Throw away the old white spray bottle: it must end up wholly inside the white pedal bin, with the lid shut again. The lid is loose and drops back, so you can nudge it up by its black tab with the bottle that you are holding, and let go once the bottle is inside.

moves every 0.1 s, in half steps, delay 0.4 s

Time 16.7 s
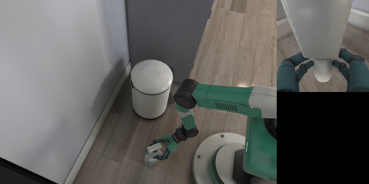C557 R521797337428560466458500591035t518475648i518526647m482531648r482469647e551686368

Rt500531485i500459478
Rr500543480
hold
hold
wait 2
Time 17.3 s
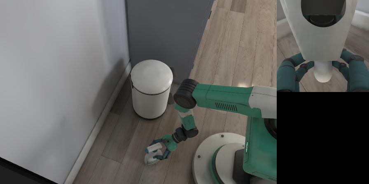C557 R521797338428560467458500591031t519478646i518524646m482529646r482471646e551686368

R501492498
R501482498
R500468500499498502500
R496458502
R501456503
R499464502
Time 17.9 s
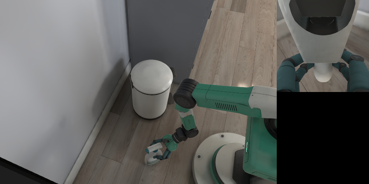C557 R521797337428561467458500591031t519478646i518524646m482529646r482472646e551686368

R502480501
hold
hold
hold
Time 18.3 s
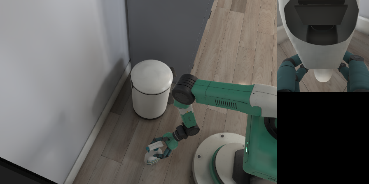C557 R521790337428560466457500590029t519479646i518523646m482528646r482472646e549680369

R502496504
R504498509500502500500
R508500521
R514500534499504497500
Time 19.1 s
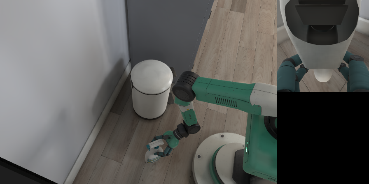C557 R522789340428560467458500591029t519479646i518523646m482528646r482472646e550678372

R549496589500510493500
R553494589500510493500
R556492588500510493500
R557492587500510493500
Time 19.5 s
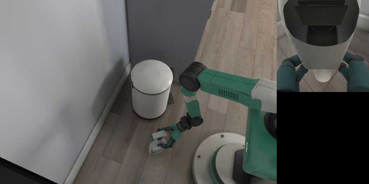C557 R527789352428563470463502593029t519479646i518523646m482528646r482472646e558677384

R558490585501510494500
R561490584501510494500
R563490581502508492500
R564488584502510492500
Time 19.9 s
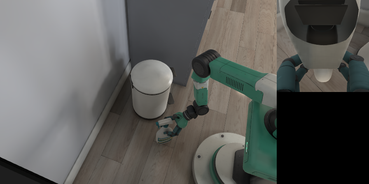C557 R540789372430566475470505595029t519479646i518523646m482528646r482472646e573674399

R565488582504510493500
R563490581504510493500
R565492582505510491500
R563492581505510491500
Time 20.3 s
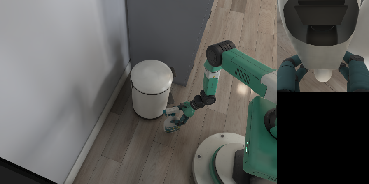C557 R552788389431570480477505597029t519479646i518523646m482528646r482472646e590669409

R559492583506512494500
R554492585506512494500
R548494586507512493500
R539494592509512494500
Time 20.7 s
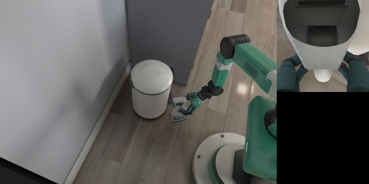C557 R565787406434574487484503599029t519479646i518523646m482528646r482472646e605665415

R527494594509514496500
R513494590508514498500
R499492582509512501500
R491492572508508502500
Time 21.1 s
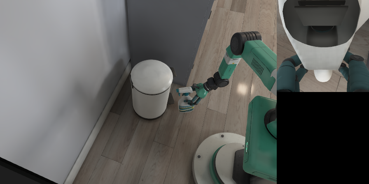C557 R576786423437577496492499600029t519479646i518523646m482528646r482472646e616663418

R487492555505506503500
R485492540503506502500
R488492523503504502500
R493494512
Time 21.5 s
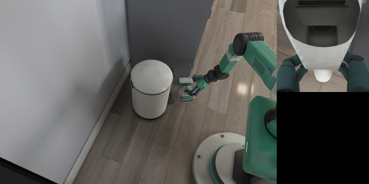C557 R578786441437577506501493600029t519479646i518523646m482528646r482472646e619664418

hold
hold
hold
R496492500501500498500
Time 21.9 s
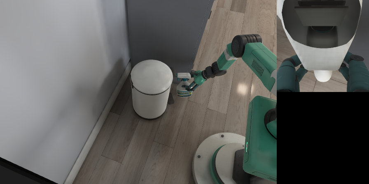C557 R576785449436576509504491600029t519479646i518523646m482528646r482472646e618666417

R489488498501498498500
R480478497499496497500
R475468499499496497500
R472458499500494496500
R478454498500494496500
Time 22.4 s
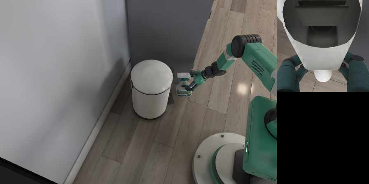C557 R575785449436576510504491599029t519479646i518523646m482528646r482472646e617666417

R486448501500494496500
R493446500499494497500
R496438502500494496500
R498430503501496494500
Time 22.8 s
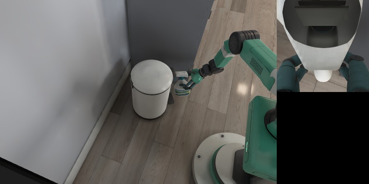C557 R570780448438578508501491600029t519479646i518523646m482528646r482472646e613660418

R492416505502494492500
R489404503502492489500
R485396502505490484500
R480394502509490482500
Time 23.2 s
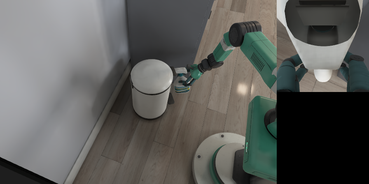C557 R568769448440579505497491600029t519479646i518523646m482528646r482472646e610649419

R477402502510490483500
R478414501510490483500
R483436501508492486500
R490460501505496491500
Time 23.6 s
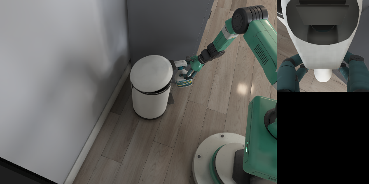C557 R566752449446584504491490599029t519479646i518523646m482528646r482472646e606629418

R497482501
hold
hold
R500496500
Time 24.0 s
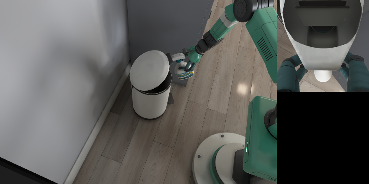C557 R562735449456589506483485597029t519479646i518523646m482528646r482472646e599612413

hold
R499492502503500499500
R496486502504498498500
R490472501505496496500
R483456501509496494500
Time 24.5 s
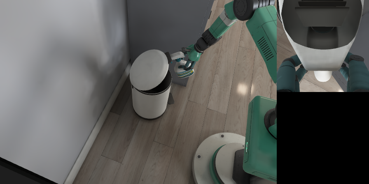C557 R561734450457590507483484597029t519479646i518523646m482528646r482472646e599610412

R470438503514494490500
R457426502516492489500
R445422501518490490500
R441424501517490492500
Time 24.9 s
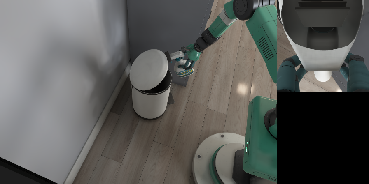C557 R560732450458590508481483597029t519479646i518523646m482528646r482472646e598609411

R433428499518490494500
R429434496517490499500
R425444489511492502500
R420456481504494505500
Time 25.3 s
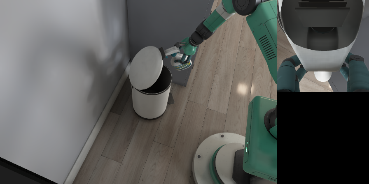C557 R553719451463592515475475593029t519479646i518523646m482528646r482472646e591598404

R417472470496494510500
R422490463489496514500
R431506460482498515500
R443518463480500513500
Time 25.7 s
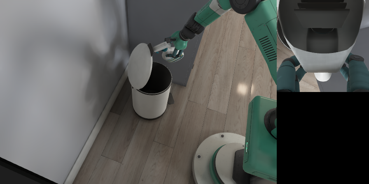C557 R538707450463590521468466589029t519479646i518523646m482528646r482472646e584590396

R463534468477502511500
R484548476474502512500
R503566483472502511500
R514584492474504508500
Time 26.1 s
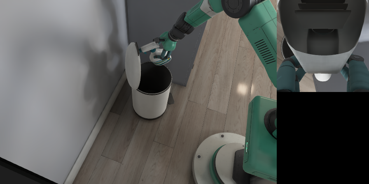C557 R522705443455588514469470590029t519479646i518523646m482528646r482472646e578592393

R514598497479504504500
R507602500487504499500
R500600500494504494500
R494598501499504490500
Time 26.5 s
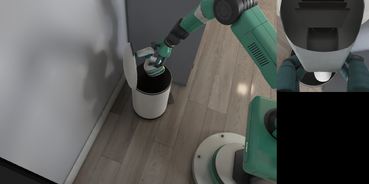C557 R516713438448586500471483594029t519479646i518523646m482528646r482472646e576603398

R494602501502504489500
R496600502505504489500
R500598500506504490500
R499598497506504490500
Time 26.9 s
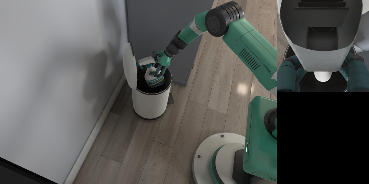C557 R518736437447584490474495597029t519479646i518523646m482528646r482472646e575622404

R500594493506504490500
R501590491508504491500
R501576491506504494500
R504564490505504496500
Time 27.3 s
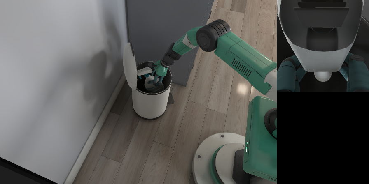C557 R517755437453588492476496597029t519479646i518523646m482528646r482472646e571641404

R501550494t500515494i500478492m500476492r500524492
R502528497504502498500t500500501i500499500m500499500r500501500
R501512498t500498500i500502500m500502500r500498500
Rt500496500i500504500m500504500r500496500
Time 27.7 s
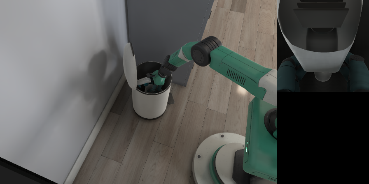C557 R517777435459591497479493597029t519479646i518523646m482528646r482472646e569659401

Rt500489500i500510500m500509500r500491500
Rm500505500r500496500
Rt499493500m500502500
hold
